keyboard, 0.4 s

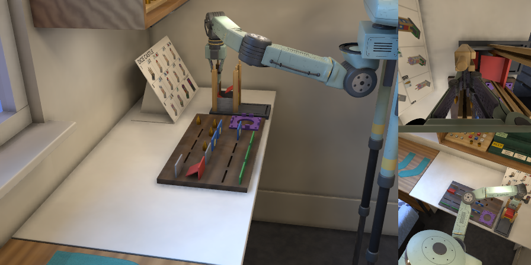R 57 622 1838, 0 100 0, 97 0 -22, 4. Base. Camera 770, -1 43 90, 100 3 0

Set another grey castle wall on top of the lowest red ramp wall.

> f1 z10
